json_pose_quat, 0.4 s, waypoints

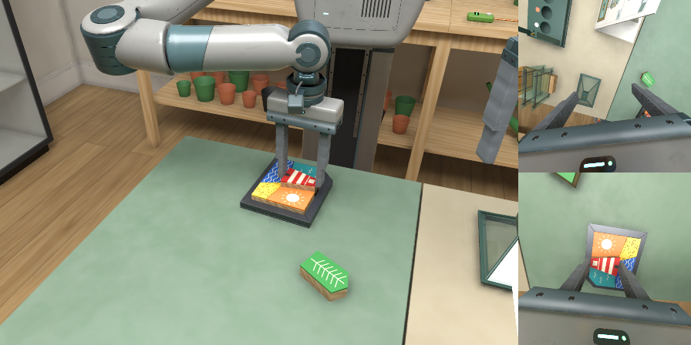R 457 -71 50, 0 1 -100, -23 -97 -1, 66. L 669 228 285, 0 0 -100, 29 -96 0, 128. Camera 1161 -13 564, -79 -16 -59, -20 98 0
{"right": {"position": [0.457, -0.071, 0.050], "rotation": [0.004, -0.993, 0.117, 0.000], "gripper": 0.066}, "left": {"position": [0.669, 0.228, 0.285], "rotation": [0.002, -0.989, -0.147, 0.002], "gripper": 0.128}}

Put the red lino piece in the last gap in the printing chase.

{"right": {"position": [0.457, -0.072, 0.039], "rotation": [0.001, -0.993, 0.117, 0.000], "gripper": 0.058}}
